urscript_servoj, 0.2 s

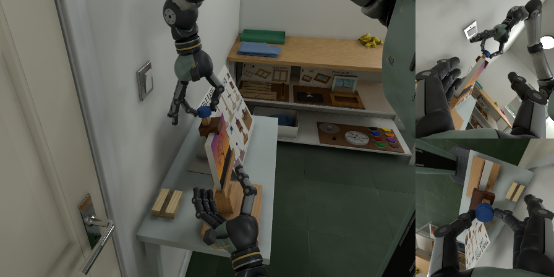R joints 116 -1 -122 69 -75 48 134, 553 -7 359, -22 1 -98, 91 36 -20, 29, tips 0 -24 144, 23 78 145, 0 22 146, -23 85 142. L joints -9 41 -17 96 -18 56 170, 477 169 267, 44 -80 41, -71 -3 70, 90, tips 0 55 145, 23 -53 147, 0 -53 147, -23 -52 147. Torso joints 858. Base. Camera 409 691 727, 16 -83 -54, -98 -19 0
servoj([2.0301, -0.0131, -2.1231, 1.2035, -1.3066, 0.8291, 2.3447]) # right
rq_move(196) # right
set_thumb([0.000, -0.024, 0.144]) # right
set_index([0.023, 0.078, 0.145]) # right
set_middle([0.000, 0.022, 0.146]) # right
set_ring([-0.023, 0.085, 0.142]) # right
servoj([-0.1608, 0.7148, -0.3047, 1.6803, -0.3061, 0.9818, 2.9757]) # left
rq_move(73) # left
set_thumb([0.000, 0.055, 0.145]) # left
set_index([0.023, -0.053, 0.147]) # left
set_middle([0.000, -0.053, 0.147]) # left
set_ring([-0.023, -0.052, 0.147]) # left
set_torso([0.858])
set_base([0.000, 0.000, 0.0000])

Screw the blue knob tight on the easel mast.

servoj([2.0314, -0.0136, -2.1295, 1.2013, -1.3053, 0.8335, 2.7432]) # right
rq_move(226) # right
set_thumb([0.000, -0.012, 0.141]) # right
set_middle([0.000, 0.004, 0.140]) # right
set_ring([-0.023, 0.088, 0.140]) # right
servoj([-0.1603, 0.7145, -0.3047, 1.6810, -0.3063, 0.9809, 2.9759]) # left
rq_move(72) # left
set_ring([-0.023, -0.053, 0.147]) # left
set_base([0.000, 0.000, 0.0001])
